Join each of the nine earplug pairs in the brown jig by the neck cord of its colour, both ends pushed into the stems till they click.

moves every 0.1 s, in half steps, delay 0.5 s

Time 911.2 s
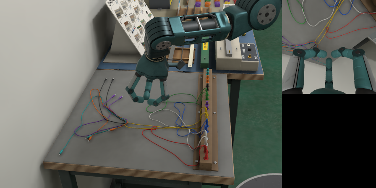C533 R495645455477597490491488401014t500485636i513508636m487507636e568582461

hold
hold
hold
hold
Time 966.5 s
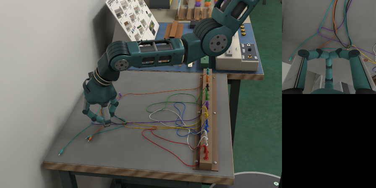C533 R464666458500600500599500483000t500492638i507504637m493504638e545604469

hold
R500500502500500500500
R502504500
R500518500
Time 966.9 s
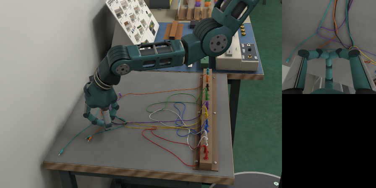C533 R464668458500600500599500483000t500492638i507504637m493504638e545604469

R500532502
R498530502
R502522500
R514510502
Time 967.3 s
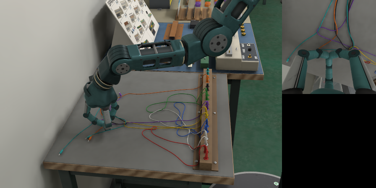C533 R464668458500600500599500483000t500492638i507504637m493504638e545604469

R531504501t500505497i495497497m506496496
R540504497t500507496i493496495m509495494
R541504493t500508495i493496494m510494493
R538504488i493496494
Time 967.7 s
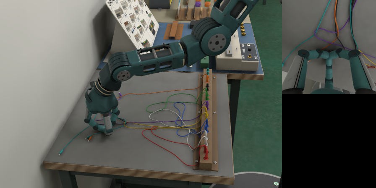C533 R464674458500600500599500483000t500492638i507504637m493504638e545603469

R536504482
R535504478
R535504476
R535504476
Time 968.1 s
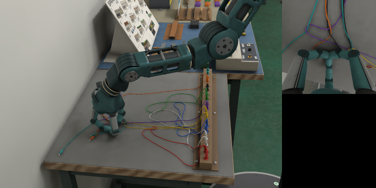C533 R469674458499600500599501483000t500492638i506504637m493504638e550606470

R531502481
R520492489
R505480495502500500500
R489466498501498506500t500504496i496498496m506497494
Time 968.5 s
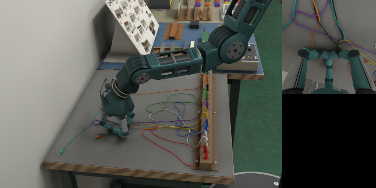C533 R476674454499600500599501483000t500492638i506504637m493504638e557610470

R475462496500494512500t500498498i502501499m499501497
R457472495501490518500t500493499i506504500m494503498
R442484493502488524500m494504500
R444492495504488526500
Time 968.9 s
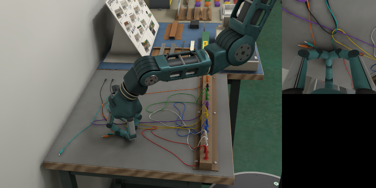C533 R481674451500600500599500483000t500492638i506504637m493504638e561612469

R455494495504490522500i502501500
R475496496502494514500
R492498499
hold
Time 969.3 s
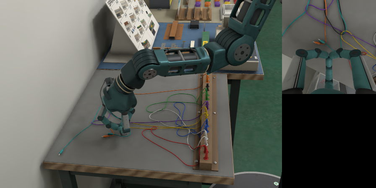C533 R474666450489599501599511489007t500488636i510506636m490506636e561611469

hold
R507508507496506487500
R514518514493512473500
R517520517494516464500
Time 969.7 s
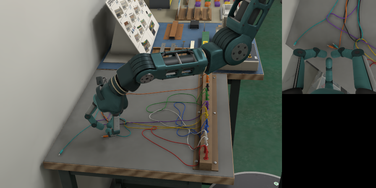C533 R466665449476597502597524495013t500485637i513507636m487507637e559611468

R519522517494518463500
R514522514495514470500
R510518509499508482500
R505514505501504492500
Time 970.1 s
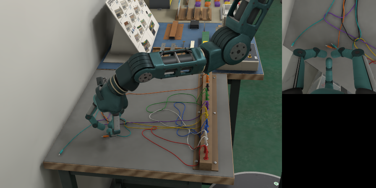C533 R467666450482598501598518492013t500485637i513507636m487507637e558610468

R503510504
R492506503
R485502507
R479502510
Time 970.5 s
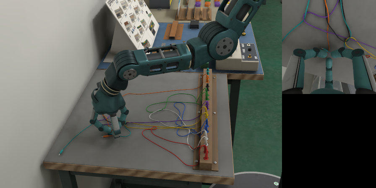C533 R471671453506600497598494481013t500485637i513507636m487507637e549606468

R479502510t500498501
R481500509
R481500509
R481498509
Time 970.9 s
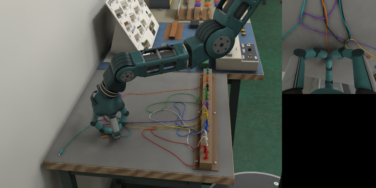C533 R470673454508600498598492480013t500486636i513507636m487507637e547604468

R481500509
R481500507t500501500
R483498507
R488490504
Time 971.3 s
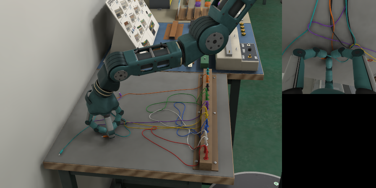C533 R466673456508600498598492480014t500484637i513507636m487507637e543602468

R494484501501502504500
R491480497504506513500
R489480494508510523500
R488480490509512529500
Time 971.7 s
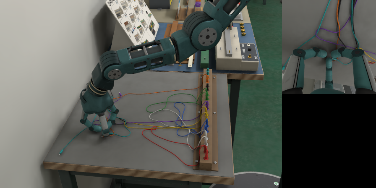C533 R462673458508600498598492480014t500485637i513507636m487507637e538598468

R486482490509512529500
R487484492507512527500
R487486494506510523500
R493492497504504513500
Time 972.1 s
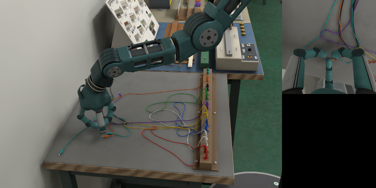C533 R460670458501600500597499476013t500485637i513507636m487507637e539599468

hold
R500500500500500500500
hold
R502500498
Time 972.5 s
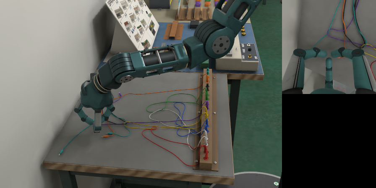C533 R456666456480598506593520468013t500485637i513507636m487507637e546603466

R515500493500494500500
R528498487500488500500
R538496482500484500500
R541494479500484500500
R538496482500484500500
R528498485500488498500
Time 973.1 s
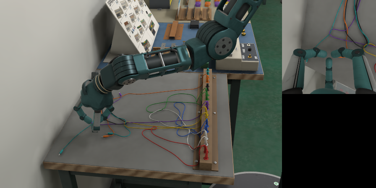C533 R456665456477597508591524468013t500485637i513507636m487507637e547604466

R515500491500494498500
R504500497500498500500
hold
hold
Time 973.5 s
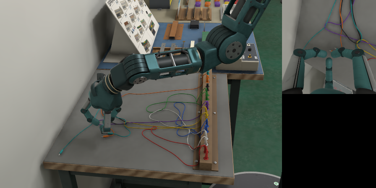C533 R463664452476597505594525477013t500485637i513507636m487507637e556609467

hold
hold
R498516512499498496500
R498534523498496490500
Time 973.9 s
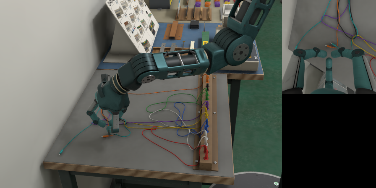C533 R467664450476597504596524483013t500485637i513507636m487507637e560611468

R498540523498496490500
R497534519499498492500
R500526510
R500516502
R500508500
R500502500
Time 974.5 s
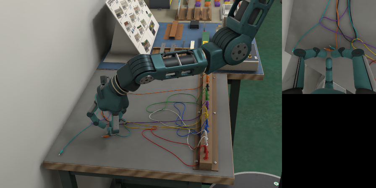C533 R467667452480598503597521484013t500485637i513507636m487507637e558610468

hold
Rt500503500i498499500m503498500
Rt500505500i496498500m505497500
Rt500505500i496498500
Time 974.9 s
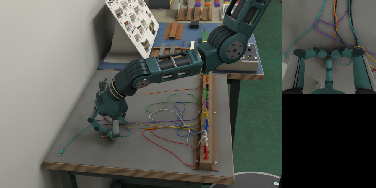C533 R466673455483599502597517485013t500485637i513507636m487507637e556610469

Rt500505500i496498500m505497500
Rt500505500i500500499m501500499
Rt500505499i500500499
Rt500501499i497498498m504498497
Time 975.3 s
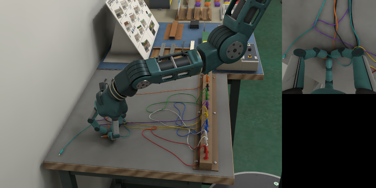C533 R466674455483598502597517485012t500486637i512507636m488507637e556610469

Rt500502498i494496497m507496496
Rt500503497i491495495m510494494
Ri492495494
Rt500504497
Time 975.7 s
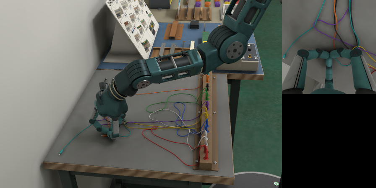C533 R466674455483598502597517485004t500492637i510506637m491505638e556610469

Rm509495493
hold
hold
R493498507500502500500
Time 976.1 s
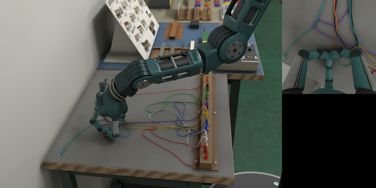C533 R466674455483598502597517485002t500493636i509505637m492505637e556610469

R486496512500504500500
R480496515500508500500
R476498516500508500500
R470500513500508500500
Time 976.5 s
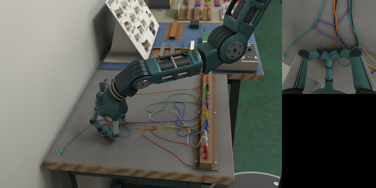C533 R466674455483598502597517485001t500494636i509505637m492505637e556610469

R467500508500506500500
R472502503500504500500
R482506501
R492506501500502500500t500501498i495497496m506497495
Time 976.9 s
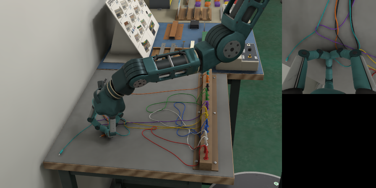C533 R464673457483599503597517482001t500494636i509505637m492505637e554608469

Rt500496500i500500498m499500498
Rt500492500i504502499m495503499
Rt500492501
Ri504502501m495503501
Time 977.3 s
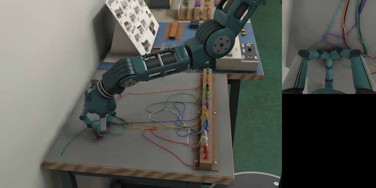C533 R457673459483599504596517478001t500494636i509505637m492505637e546604468

R500500498i502501501m495503502
hold
hold
R498488500
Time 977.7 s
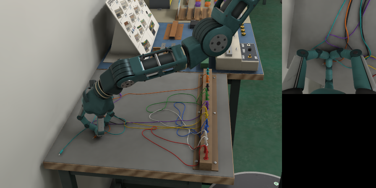C533 R456674459483599504596517477005t500490636i510506636m491505636e545603468

R498474498500500502500m500500501
R501470494503500506500m501499500
R502472488503500508500
R502474486501500508500
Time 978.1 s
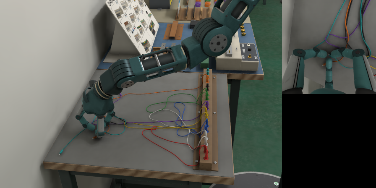C533 R456674459484599504596517477015t500485636i514508637m486508636e545603468

R500478486501500508500
R498486490
hold
hold
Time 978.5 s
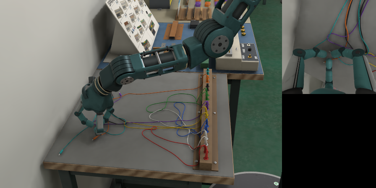C533 R456670458482598504595519477016t500484636i514508637m485509637e547604468

hold
hold
hold
hold
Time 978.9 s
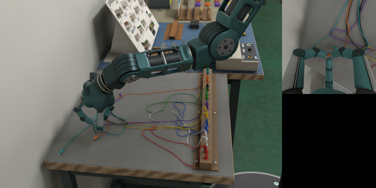C533 R456665456476597506594524477015t500484636i514508637m486508637e549606467

hold
hold
R506518509
R509534517500502500500
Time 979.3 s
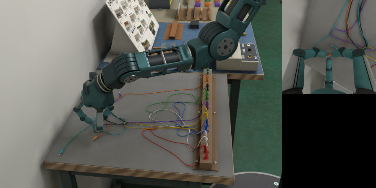C533 R456665456477597506594524477015t500484636i514508637m486508637e549606467

R509538517
R504532513
R503524508
R500516502
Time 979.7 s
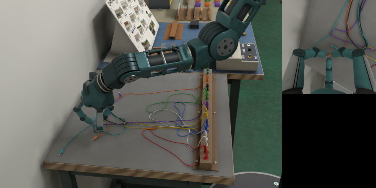C533 R456665456477597506594524477015t500484636i514508637m486508637e549606467

R500508500
hold
hold
Rt500503500i498499500m502499500
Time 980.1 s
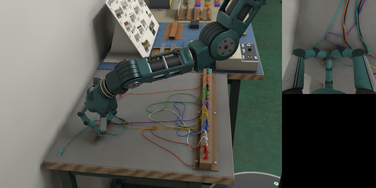C533 R458672459477597506594524476015t500484636i514508637m486508637e550606468

Rt500505500i496498500m504498500
Rt500505500
R500504500t500505500i496498500m504498500
Rt500504500i496498500m504498500
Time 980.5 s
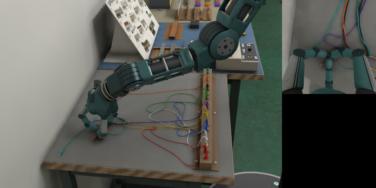C533 R458674459476597506594524476015t500484636i513508636m486508636e550606468

Rt500499500i496498500m500500501
Rt500501499i497499498m503498498
Rt500503498i495497496m506497496
Rt500506497i493496494m508495494
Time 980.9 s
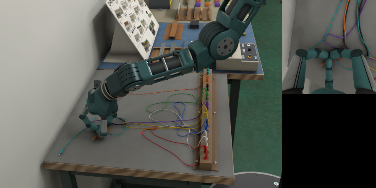C533 R458674459477597506594524476006t500489636i510506636m490506636e550606468

hold
hold
hold
hold
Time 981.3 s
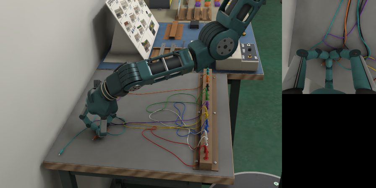C533 R457674459476597506594524476004t500491636i509505637m490506637e549606468

hold
R502494500
R502482500
R500466500
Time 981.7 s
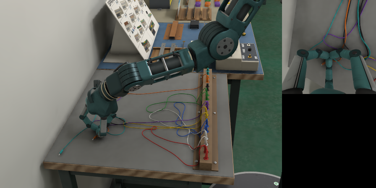C533 R457674459476597506594524476003t500492636i509505636m491505637e549606468

R500460500
R502474500
hold
hold
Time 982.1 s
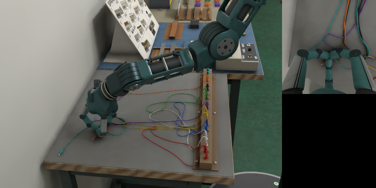C533 R458673459477597506594524476003t500492636i509505636m491505637e550606468

hold
hold
hold
R498498502
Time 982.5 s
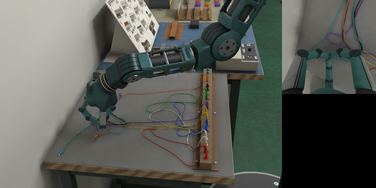C533 R458667459477597506594524476003t500492636i509505636m491505637e551607469

hold
R498500500
hold
hold
hold
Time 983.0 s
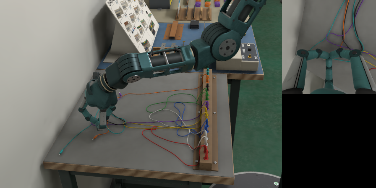C533 R458667459477597506594524476003t500492636i509505636m491505637e551607469

R500492500e502492500
R500476500e502478500
R500462500e502466500
R500452500e502462500
R502452500e502462500
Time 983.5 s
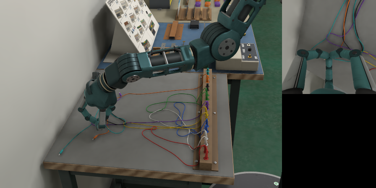C533 R457667459477597506594524476003t500492636i509505636m491505637e551607469

R502460500e502462500
R500464500e500460500
R498462500e500460500
R498462500e500460500
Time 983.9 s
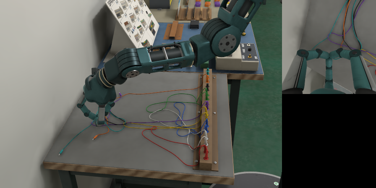C533 R457662459477597506594524476003t500492636i509505636m491505637e551603469

R500460502e502460500
R500462502e502460500
R502470500e500460500
Re500472500
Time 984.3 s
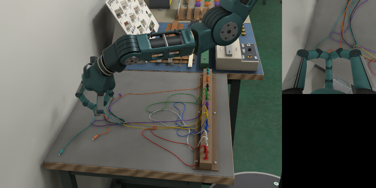C533 R458653459477597506594524476003t500492636i509505636m491505637e551594469

hold
R498500500
R498498500
hold
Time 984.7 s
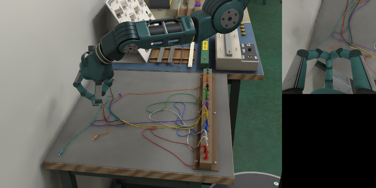C533 R457645459477597506594524476003t500492636i509505636m491505637e551585469

R502498502
R514500512500508500500
R531504525497520496500
R552506544497534494500
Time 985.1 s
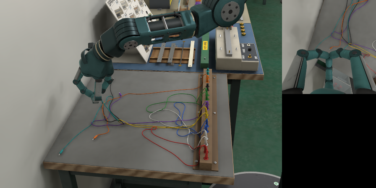C533 R458642459477597506594524476003t500492636i509505636m491505637e551582469

R569506560497546492500
R580508570496554490500
R587510575498558490500
R590510578500560490500
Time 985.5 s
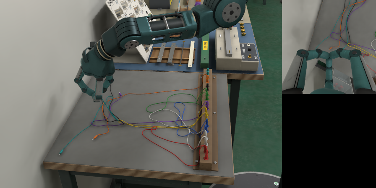C533 R460642461477597507593524472003t500492636i509505636m491505637e552583469

R590510578503560491500
R590510578505560491500
R590512578507560493500
R590512578509560492500
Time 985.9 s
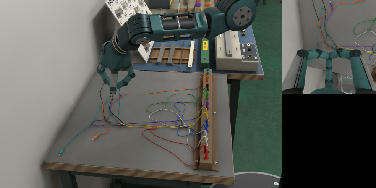C533 R473644472484598509582518445003t500492636i509505636m491505637e560587472

R590510578509560492500
R590510578511560494500
R590510578513560496500
R590510578513560496500
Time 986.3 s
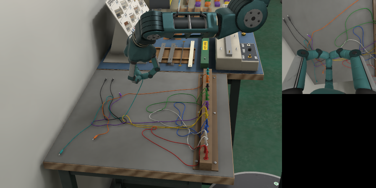C533 R495646492497599515546515412003t500492636i509505636m491505637e570590476

R592512578516560497500
R590512578518558497500
R590510578520558499500
R585510573520554499500
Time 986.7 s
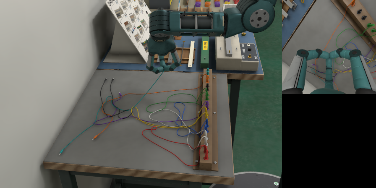C533 R515648509509597521504520402003t500492636i509505636m491505637e576592479

R576512567518548499500
R555514548514534500500
R533520529510520498500
R514516514506510499500
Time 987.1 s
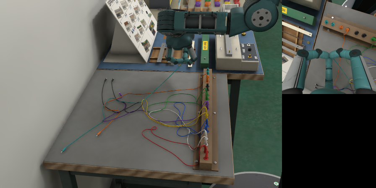C533 R535651526520595525462531413003t500492636i509505636m491505637e581592482

R505506505
hold
hold
hold
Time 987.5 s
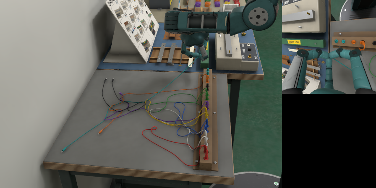C533 R550654538528592528437539433003t500492636i509505636m491505637e582592484

hold
R511504482
R525512466
R532522458
R530528459
R518532475
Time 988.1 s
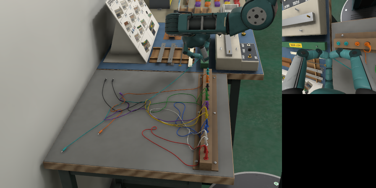C533 R551655540529591529436541435003t500492636i509505636m491505637e581592484

R507534491
R500526500
R498516500
R498512500
